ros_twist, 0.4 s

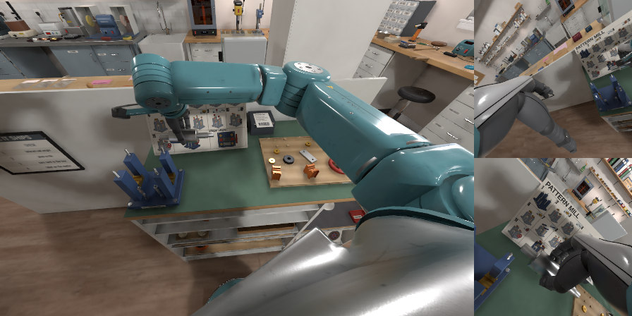R 537 -87 1070, 0 0 -100, 91 -42 0, 35, tips 15 22 124, 23 71 126, 6 71 125. L 414 230 1322, 0 0 -100, -100 0 0, 96, tips 15 12 123, 21 -106 124, 4 -106 125. Base. Head -30 48. Camera 131 -40 1381, 58 -33 -74, -50 -87 0

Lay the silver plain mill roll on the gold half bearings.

right_twist: {linear: {x: 0.020, y: 0.260, z: -0.016}, angular: {x: 0.02, y: 0.00, z: 0.02}}
right_gripper: {position: 0.020}
right_thumb: {thumb_x: -0.003, thumb_y: 0.000, thumb_z: -0.001}
right_index: {index_x: 0.000, index_y: 0.000, index_z: 0.000}
right_middle: {middle_x: 0.000, middle_y: 0.000, middle_z: 0.000}
left_twist: {linear: {x: 0.000, y: 0.000, z: 0.000}, angular: {x: 0.00, y: 0.00, z: 0.00}}
left_gripper: {position: 0.096}
left_thumb: {thumb_x: 0.000, thumb_y: 0.000, thumb_z: 0.000}
left_index: {index_x: 0.000, index_y: 0.000, index_z: 0.000}
left_middle: {middle_x: 0.000, middle_y: 0.000, middle_z: 0.000}
cmd_vel: {linear: {x: 0.000, y: 0.000}, angular: {z: 0.000}}
head: {pan: 0.00, tilt: 0.00}
